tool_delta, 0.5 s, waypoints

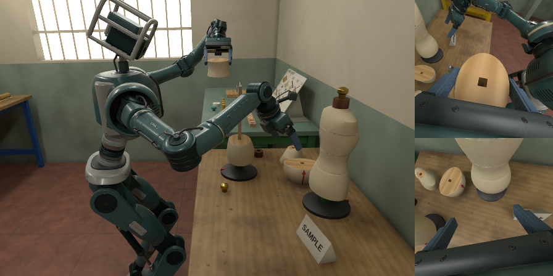R 254 365 892, 50 84 22, 41 -1 -91, 110. L 41 147 1258, -5 64 -77, -100 -1 5, 92. Base. Camera 651, -1 37 93, 100 2 0

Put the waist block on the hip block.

R500500500 L530410551500499500490
